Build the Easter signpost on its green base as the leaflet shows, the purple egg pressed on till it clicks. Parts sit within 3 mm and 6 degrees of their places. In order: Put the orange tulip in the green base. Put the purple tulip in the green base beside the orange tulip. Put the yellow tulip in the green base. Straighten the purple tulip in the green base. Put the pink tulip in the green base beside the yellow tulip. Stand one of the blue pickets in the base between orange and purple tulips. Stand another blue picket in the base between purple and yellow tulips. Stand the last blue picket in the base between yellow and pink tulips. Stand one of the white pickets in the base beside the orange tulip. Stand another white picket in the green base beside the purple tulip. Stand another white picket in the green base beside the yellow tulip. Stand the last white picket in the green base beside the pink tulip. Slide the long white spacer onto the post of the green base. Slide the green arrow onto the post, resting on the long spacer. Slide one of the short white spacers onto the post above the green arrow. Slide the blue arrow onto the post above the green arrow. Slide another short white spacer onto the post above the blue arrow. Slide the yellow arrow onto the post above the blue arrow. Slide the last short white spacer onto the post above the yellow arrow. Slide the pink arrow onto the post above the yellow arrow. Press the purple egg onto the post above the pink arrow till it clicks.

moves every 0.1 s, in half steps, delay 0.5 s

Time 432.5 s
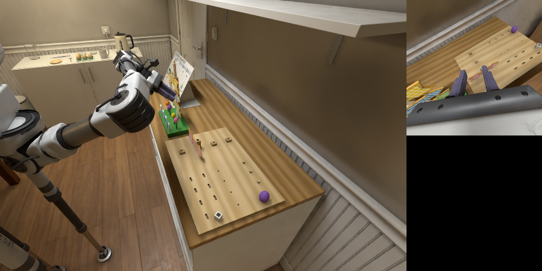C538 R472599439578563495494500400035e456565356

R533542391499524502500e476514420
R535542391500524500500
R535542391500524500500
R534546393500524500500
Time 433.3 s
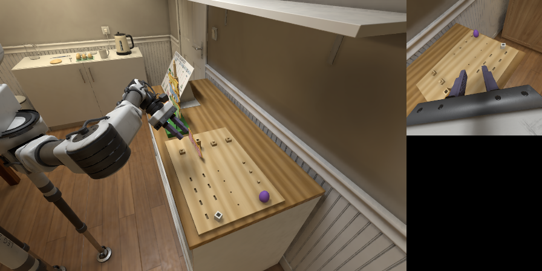C538 R486616395572563471462500407035e449568323

R547568417500514500500
R550572422500512500500
R551576431500508500500
R550578439500506500500e493534483
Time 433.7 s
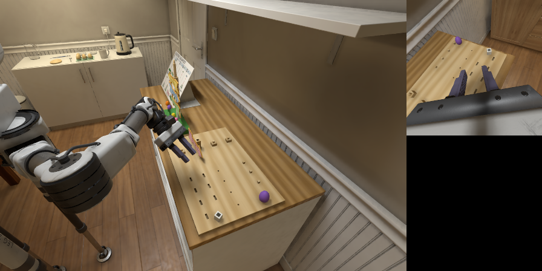C538 R493626374566563460449500414035e443574309

R543566453
R534550469
R520528486
hold
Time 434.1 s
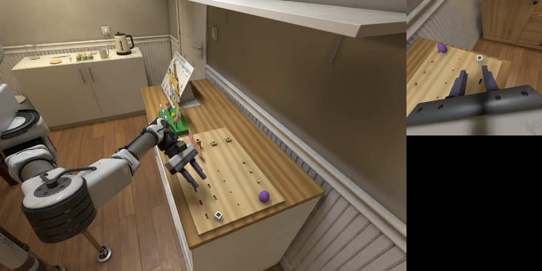C538 R502639357562563454440500420035e439580300

hold
hold
hold
R507512492
